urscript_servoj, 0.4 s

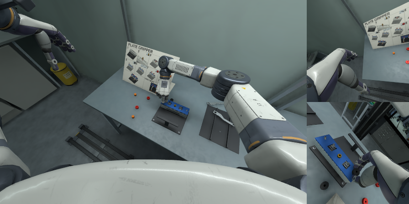R joints 77 12 -91 57 111 -102 -126, 524 -67 92, 0 0 -100, -99 14 0, 17, tips 15 30 124, 24 62 125, 7 62 125, -10 42 56, -22 42 51. L joints 64 59 -18 119 70 -113 37, 472 337 413, 0 0 -100, -100 0 0, 96, tips 15 12 123, 21 -106 124, 4 -106 125, -13 -107 122, -28 -104 102. Torso joints 775. Camera 122 1 626, 58 1 -82, 1 -100 0
servoj([1.3386, 0.2161, -1.5919, 1.0029, 1.9323, -1.7794, -2.1940]) # right
rq_move(210) # right
set_thumb([0.015, 0.030, 0.124]) # right
set_index([0.024, 0.062, 0.125]) # right
set_middle([0.007, 0.062, 0.125]) # right
set_ring([-0.010, 0.042, 0.056]) # right
set_little([-0.022, 0.042, 0.051]) # right
servoj([1.1135, 1.0338, -0.3129, 2.0703, 1.2296, -1.9697, 0.6404]) # left
rq_move(0) # left
set_thumb([0.015, 0.012, 0.123]) # left
set_index([0.021, -0.106, 0.124]) # left
set_middle([0.004, -0.106, 0.125]) # left
set_ring([-0.013, -0.107, 0.122]) # left
set_little([-0.028, -0.104, 0.102]) # left
set_torso([0.775])

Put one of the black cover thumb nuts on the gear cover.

servoj([1.3349, 0.2148, -1.5931, 1.0016, 1.9295, -1.7768, -2.1953]) # right
rq_move(249) # right
set_thumb([0.016, 0.043, 0.120]) # right
set_index([0.023, 0.055, 0.123]) # right
set_middle([0.006, 0.056, 0.122]) # right
set_little([-0.022, 0.042, 0.050]) # right
